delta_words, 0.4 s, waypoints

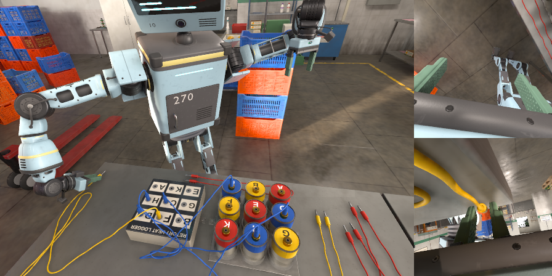R -563 695 681, 35 55 76, -91 0 42, 22. L 363 271 833, 0 100 -1, -89 0 -45, 110. Base. Camera 710, -3 58 81, 100 4 0

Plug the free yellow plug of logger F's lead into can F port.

R down 3 tipaway 0 close 22 L right 0 B500500500
